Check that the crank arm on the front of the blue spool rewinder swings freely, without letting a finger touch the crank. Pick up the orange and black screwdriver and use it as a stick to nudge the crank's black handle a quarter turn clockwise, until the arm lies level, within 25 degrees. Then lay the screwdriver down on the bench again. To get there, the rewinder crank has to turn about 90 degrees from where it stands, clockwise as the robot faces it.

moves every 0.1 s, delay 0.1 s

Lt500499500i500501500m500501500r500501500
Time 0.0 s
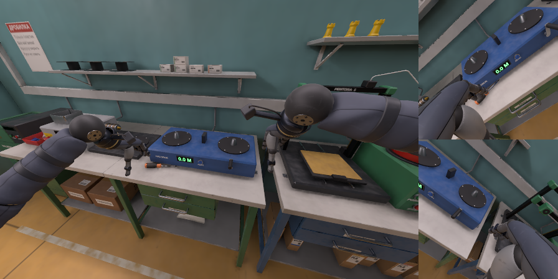C530 R548565340500600500522500598096t515488623i521606624m504606625r487607622l472604602e612528275 L431587358500600500478500402096t515512623i521394624m504394625r487393622l472396602e377576282

L498504505501499500500t500491501i500509501m500509500r500509500l500507504
L494511514502498500500t500488501i500513501m500512500r500512500l500509505
L490519524503497500500t500485501i500513501m500512500r500512500l501509504
L486524532504496499500t500487500i500512500m500512500r500512500l501510504
L484527537505495499500t500488500i500511500m500512500r500512500l500508502
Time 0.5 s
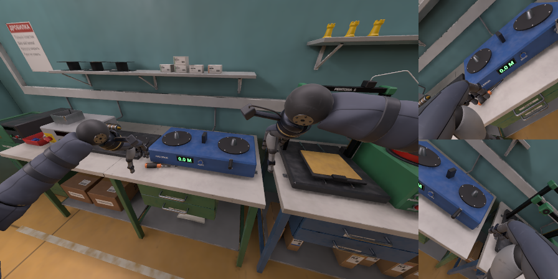C530 R548565340500600500522500598096t515488623i521606624m504606625r487607622l472604602e612528276 L428592365500600503481503402074t515497625i521409626m504407625r488407622l472406607e377578282

L484528538506495500500t500494500i500503500m500506500r500505500l500509501
L484528537506495500500t500496500i500504500m500505500r500505500
L484528537506494500500t500497500i500502500m500501500l500503500
L484528538506494500500t500487499i500507500m500503500r500503500
L484528538506495500500t500496500i500502500
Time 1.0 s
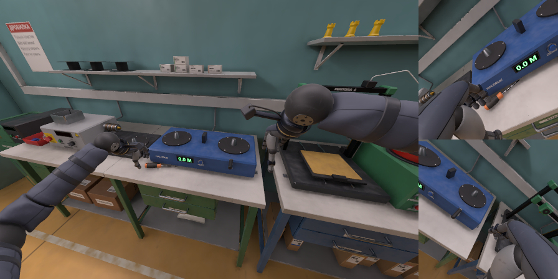C530 R548565340500600500522500598096t515488623i521606624m504606625r487607622l472604602e612528275 L419608386500599513491513401054t515487624i521419626m504417625r488418622l472416609e383586286

L485529538506495500500t500503500i500499500
L486529538506495499500i500498500
L488529536506495499500
L490529534506495500500
L493525528505496500500
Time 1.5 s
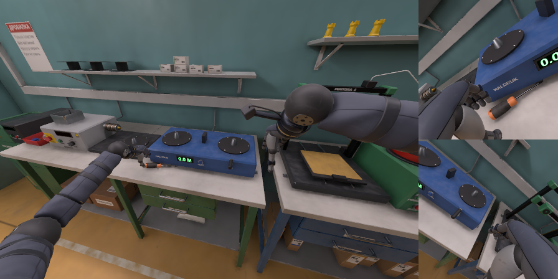C530 R548565340500600500522500598096t515488623i521606624m504606625r487607622l472604602e612528275 L411623406500598522500522402052t515487624i521419626m504419625r488418622l472417609e393595293

L496520520503497500500
L498512512
hold
hold
L501499500501500500500
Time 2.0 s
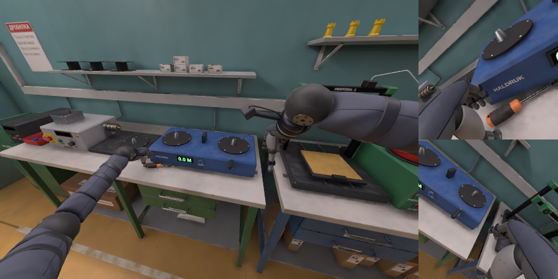C530 R548565340500600500522500598096t515488623i521606624m504606625r487607622l472604602e612528275 L410631413499597525504525403053t515487624i521419626m504419625r488418622l472417609e400597299

L500500500
L500502501
L500509505
L502517509
L502521511
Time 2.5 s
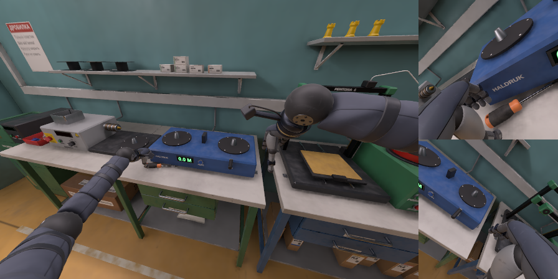C530 R548565340500600500522500598096t515488623i521606624m504606625r487607622l472604602e612528276 L410633415499597526504526403053t515487624i521419626m504419625r488418622l472417609e401598299

L501519510
L500514507
L500511504
L500509503
L500508502
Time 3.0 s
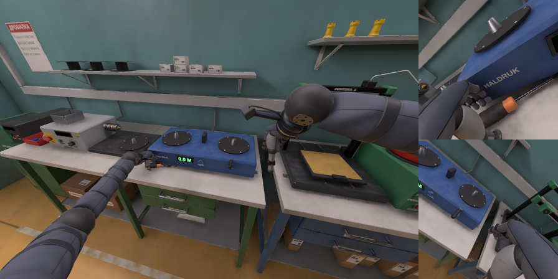C530 R548565340500600500522500598096t515488623i521606624m504606625r487607622l472604602e612528275 L410642419499597526504526403053t515487624i521419626m504419625r488418622l472417609e407599303

L500505501
hold
hold
Lt500499500i500501500m500501500r500501500l500501500
L500501500501500500500t500495500i500505500m500505500r500505500l500505500
L500502501502500500500m500505500
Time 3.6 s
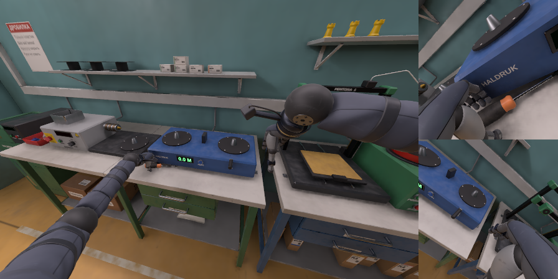C530 R548565340500600500522500598096t515488623i521606624m504606625r487607622l472604602e612528275 L410644420499597526504526404052t515487624i521420626m504420625r488419622l472418609e408599304

L500502501502500500500t500495500i500505500m500505500r500505500l500505500
L500501501502500500500t500496500i500506500m500505500r500505500l500505500
L500501500502500500500t500496500i500506500m500505500r500505500l500505500
L500502500502500500500t500496500i500506500m500505500r500505500l500505500
L500502501t500496500i500501500m500505500r500505500l500505500
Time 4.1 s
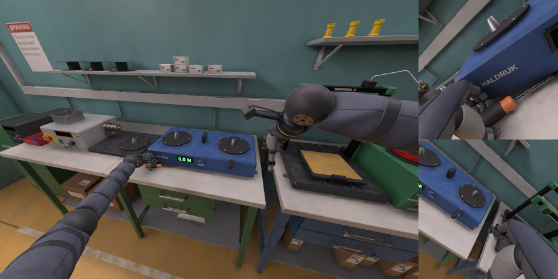C530 R548565340500600500522500598096t515488623i521606624m504606625r487607622l472604602e612528276 L410644420499595530504530405036t515479624i521429626m504428625r488428622l472426609e408600303

Lt500496500m500501500r500505500l500505500
Lt500496500m500499500r500505500l500505500
Lt500494499i500506499m500503499r500505500l500504500
Lt502480495i500513497m500507498r500503499
L500501500t503467488i499519494m500510497r500506498
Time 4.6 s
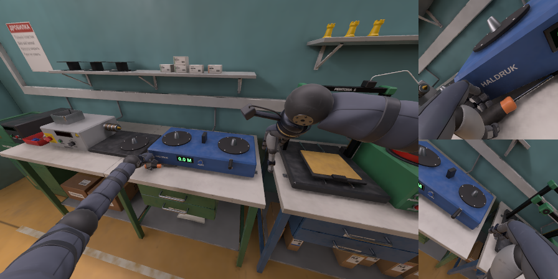C530 R548565340500600500522500598096t515488623i521606624m504606625r487607622l472604602e612528276 L410645420499595530503530405030t515476624i521431626m504431625r487433622l472434609e408600303

Lt504464485i499519494m500510497r500506498
Lt504463485i499521494m500511497l500502500
Lt504464485i500521493
Lm501512496r501506498
hold
Le494494500
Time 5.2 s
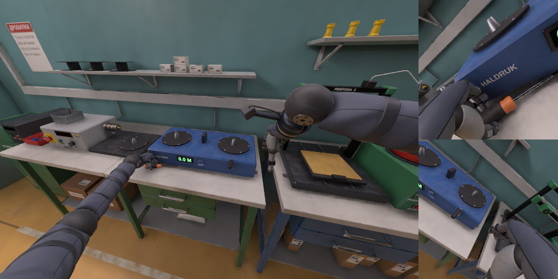C530 R548565340500600500522500598096t515488623i521606624m504606625r487607622l472604602e612528276 L410645420499595530503530405027t515474624i522432626m504432625r488433622l472436609e408601303

Le490489501
Le490487502
Le491486502
Le492486502
Le493486503
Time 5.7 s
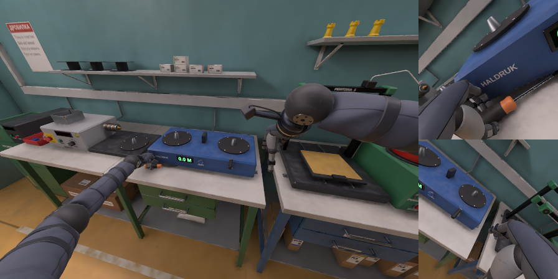C530 R548565340500600500522500598096t515488623i521606624m504606625r487607622l472604602e612528276 L410645420499595530503530405027t516474624i522432626m504432625r488433622l472436609e404595304

Le494486504
Le494486503
Le495487503
Le497487505
Le498487504
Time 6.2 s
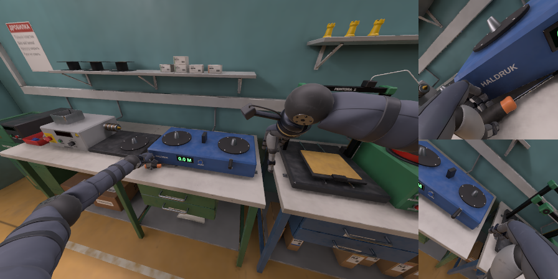C530 R548565340500600500522500598096t515488623i521606624m504606625r487607622l472604602e612528276 L410644420499595530503531405027t516474624i522432626m504432625r488433622l472436609e400588306

L501498498501500499500e494488501
L506489491504500497500e483492489
L514480484507499494500
L525477477510499490500
L536478474512500488500
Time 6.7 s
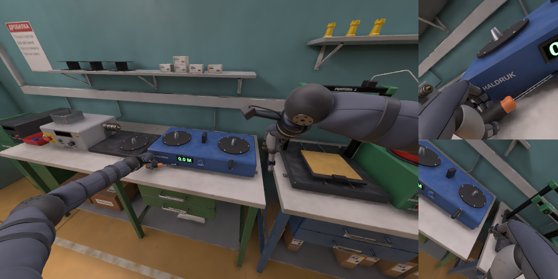C530 R548565340500600500522500598096t515488623i521606624m504606625r487607622l472604602e612528275 L414639416504593537506537407027t516474624i522432626m504432625r488434621l472436609e394583301

L543482475513500487500
L547486478513499487500
L549489480513499487500
L549491482513500487500e515539483
L549493485513500487500e524542485
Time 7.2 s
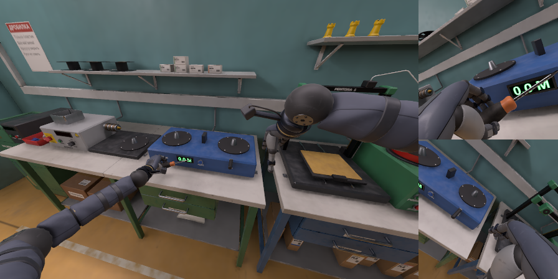C530 R548565340500600500522500598096t515488623i521606624m504606625r487607622l472604602e612528275 L439631404524578558517555419027t516474624i522432626m504432625r488434621l472436609e390598288

L550494487513500487500e534547485
L551496488513499488500e544549484
L552497489512499488500e553547483
L553498491512499488500e563544482
L552500493513500489500e569538482
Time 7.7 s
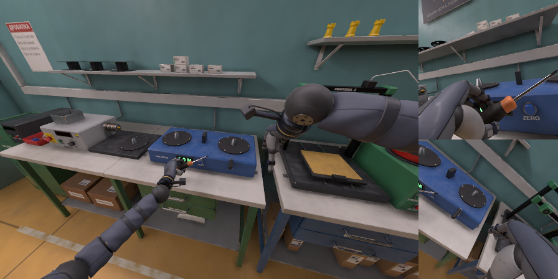C530 R548565340500600500522500598096t515488623i521606624m504606625r487607622l472604602e612528275 L467627398539555574533567433027t516474624i522432626m504432625r488434621l472436609e410622280

L550501494512500489500e567528485
L550503495511499489500t502464485i498522492r500504499e552514495
L550505496510499490500e532501509
L549505497511500490500e517492522
L539506496509500492500e509490524
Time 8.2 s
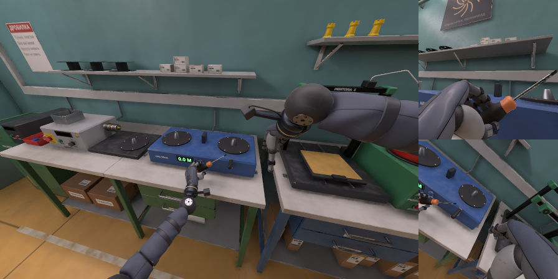C530 R548565340500600500522500598096t515488623i521606624m504606625r487607622l472604602e612528275 L494628397546530583547571448027t516474624i521432626m504432625r488434621l472436609e439633276

L526506496507500494500e507492519
L513503498e504496510
Le502498503
hold
hold
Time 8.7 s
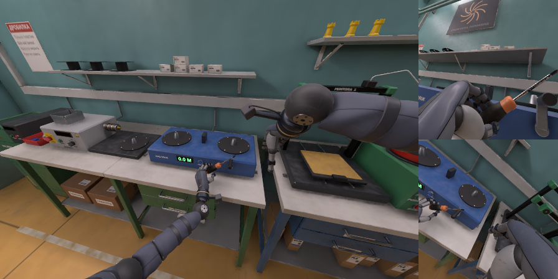C530 R548565340500600500522500598096t515488623i521606624m504606625r487607622l472604602e612528275 L504630396548520586552572454027t516474624i521432626m504432625r488434621l472436609e443630284

L506502497500501499500
L512503495500501498500
L514502495
L514500495501500501500
L513497496502500507500e502498504
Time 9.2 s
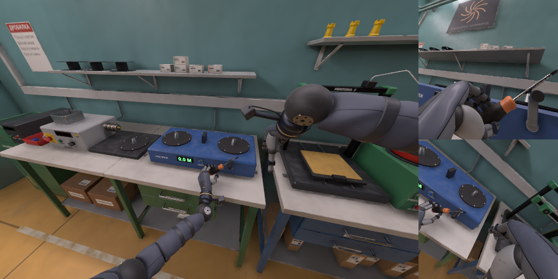C530 R548565340500600500522500598096t515488623i521606624m504606625r487607622l472604602e612528275 L509631394549519585553571454027t516474624i521432626m504432625r488434621l472436609e445630284

L512495496503500512500e496496508
L513496497503501515500t500465485
L514499497503501517500
L514501496504500519500t497467486i500525492m501512495r501503500
L511504497505500519500
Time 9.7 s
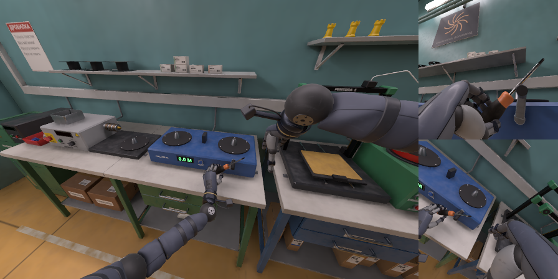C530 R548565340500600500522500598096t515488623i521606624m504606625r487607622l472604602e613528275 L516629392544526586534584458026t520472624i520429626m504432626r488436621l472436609e445629287

L508507498504500518500t494468487i500527491
L505509499503500516500m500513495r500504499
L502509500502500512500
L500507500502500508500t494467486i499525491
L499498500
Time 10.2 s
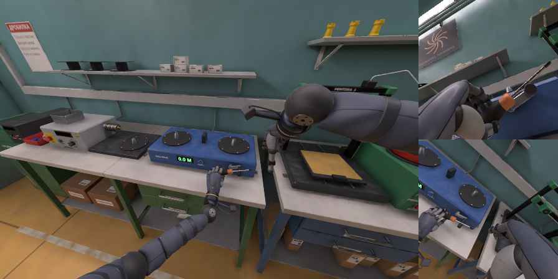C530 R548565340500600500522500598096t515488623i521606624m504606625r487607622l472604602e612528275 L518633392536531588510592463027t517473624i522431626m504432626r488436622l472436609e445628288

L497490501501501502500
L497486501t500465486i499521493m501512495
L497486500500500500500
L498491499
hold
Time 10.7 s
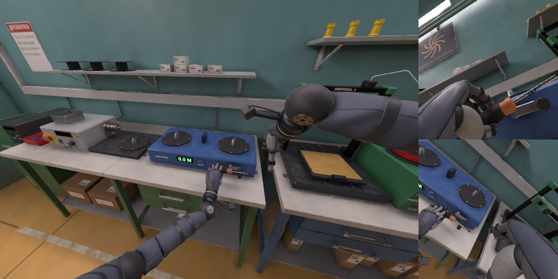C530 R548565340500600500522500598096t515488623i521606624m504606625r487607622l472604602e612528275 L517628392535531588507593464027t512475624i522434625m505432626r488434622l472436609e443628288

Lt504464485i498519493
hold
L498499501
L488496502498499501500
L474494504495498502500
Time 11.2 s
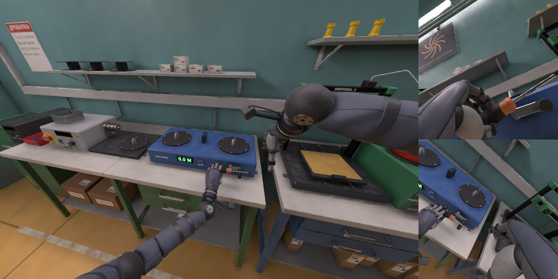C530 R548565340500600500522500598096t515488623i521606624m504606625r487607622l472604602e612528275 L516627392535532588507593464027t513475624i521433625m505432626r488434622l472436609e442628287

L461495506491497503500
L452496508488497504500t505464485
L449497509487496505500e467496495
L449498509487496506500e459486504
L449501510487496506500e455479510
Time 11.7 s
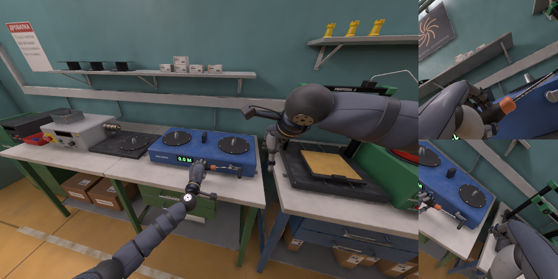C530 R548565340500600500522500598096t515488623i521606624m504606625r487607622l472604602e612528275 L493626396527551582503584447027t514475624i521433625m505432625r488434622l472436609e430628283

L450502510487496505500e456474512
L450503511487496505500
L449502511487496505500
L449503511487497505500
L450504511487497505500
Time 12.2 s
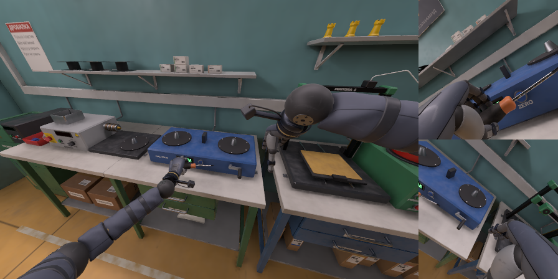C530 R548565340500600500522500598096t515488623i521606624m504606625r487607622l472604602e612528275 L465628401515571569500570428027t514475624i521433625m505432625r488434622l472436609e407615288

L450505512488496505500e472466508
L450506513489496505500
L449507513489497504500
L450508513488497504500
L451508514489496505500
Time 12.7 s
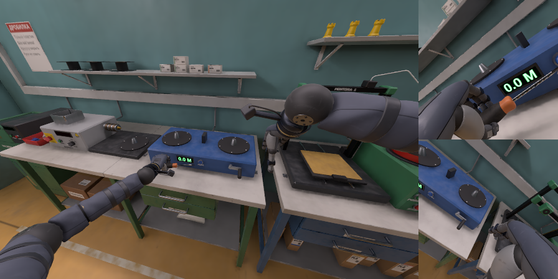C530 R548565340500600500522500598096t515488623i521606624m504606625r487607622l472604602e612528275 L437632407505585552499552415027t515475624i521433625m505432625r488435622l472436609e394598292

L453510515489497504500
L455513515490497504500
L460514516491497504500
L472515513493498503500
L483513510495498502500
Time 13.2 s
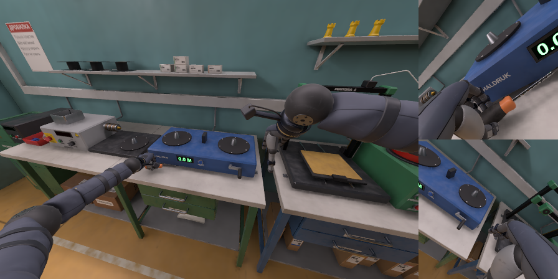C530 R548565340500600500522500598096t515488623i521606624m504606625r487607622l472604602e613528275 L413639414495593535501536407027t515474624i521433625m505432625r488435622l472436609e393588298

L491511507497499501500
L496508506498499501500
L498504503t504464486m500512495
hold
hold
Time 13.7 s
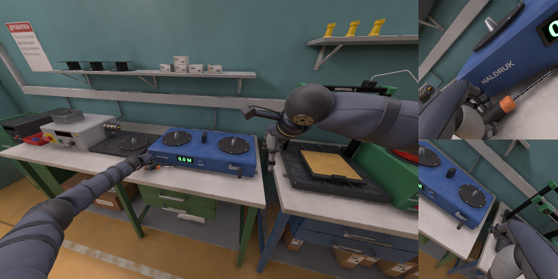C530 R548565340500600500522500598096t515488623i521606624m504606625r487607622l472604602e612528275 L409644417493595531502531405027t516475624i521433625m504432625r488435622l472436609e397588302

hold
Lt501481495i500511498m500506498r500502499
Lt499500500i500501500m501500500r500499500
Lt499501500i500499500m500498500r500498500l500498500
L500496499t499502500i500497500m500497500r500497500l500497500
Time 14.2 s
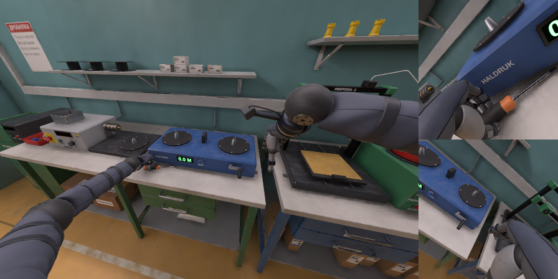C530 R548565340500600500522500598096t515488623i521606624m504606625r487607622l472604602e612528275 L409644417493595531502531405030t516477625i521432626m504432626r488435621l472436609e397588302

L501487494t500502500i500496500m500496500r500496500l500495500
L501479490t500508500i500493500m500493500r500490500l500489500e485488492
L500474487t500514500i500486500m500486500r500484500l499482500
L499469486t499520500i500479500m500479500r500479500l500480500
L498464483t499516500r500483500l501482497
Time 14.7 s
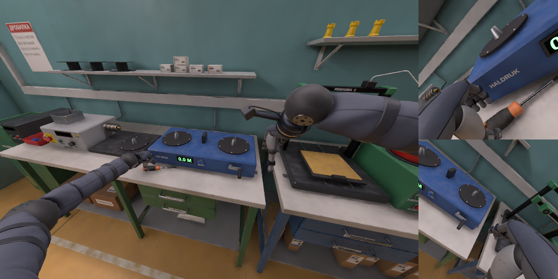C530 R548565340500600500522500598096t515488623i521606624m504606625r487607622l472604602e612528275 L409635413493595531502532405054t516488625i521419626m504419626r488420622l471419610e392584299

L497460481r500489500l501489497
L496465483
L497474487
L499486494
hold
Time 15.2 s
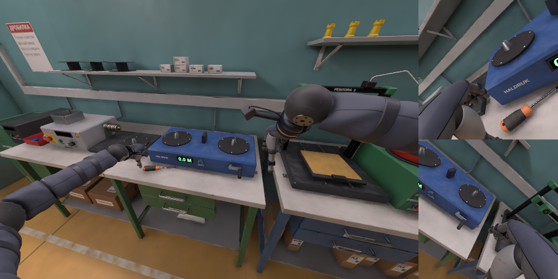C530 R548565340500600500522500598096t515488623i521606624m504606625r487607622l472604602e612528276 L408618405493595531502532405080t515501625i521406626m504406626r487406622l472404607e383576292

hold
L500500500
hold
hold
hold
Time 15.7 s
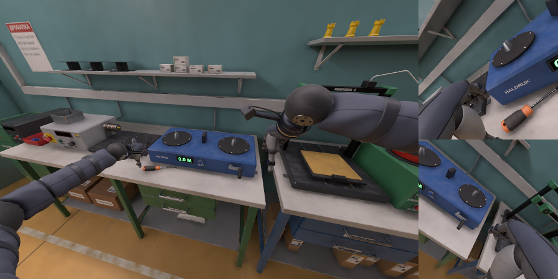C530 R548565340500600500522500598096t515488623i521606624m504606625r487607622l472604602e612528275 L408617405493595531502531405080t515501625i521406626m504406626r487406622l472404607e382576291

hold
hold
hold
hold
hold
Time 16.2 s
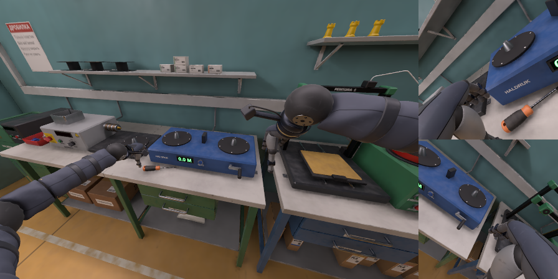C530 R548565340500600500522500598096t515488623i521606624m504606625r487607622l472604602e612528275 L408617405493595531502531405080t515501625i521406626m504406626r487406622l472404607e382576291

hold
hold
hold
hold
hold
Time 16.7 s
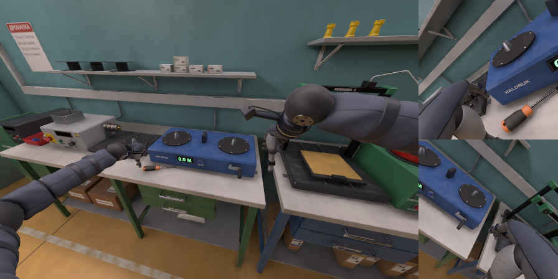C530 R548565340500600500522500598096t515488623i521606624m504606625r487607622l472604602e612528275 L408617405493595531502531405080t515501625i521406626m504406626r487406622l472404607e382576291

done
